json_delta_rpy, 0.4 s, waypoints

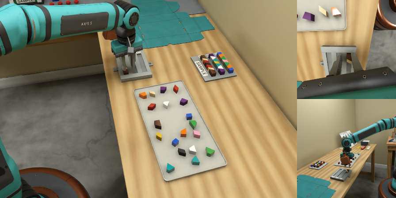R 646 140 70, 0 0 -100, -99 16 0, 29. Camera 215 -580 758, 41 55 -73, 80 -60 0

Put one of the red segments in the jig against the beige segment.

{"arm": {"position": {"x": -22.6, "y": -129.5, "z": -0.5}, "rotation": {"roll": -0.2, "pitch": 0.1, "yaw": 38.4}}}
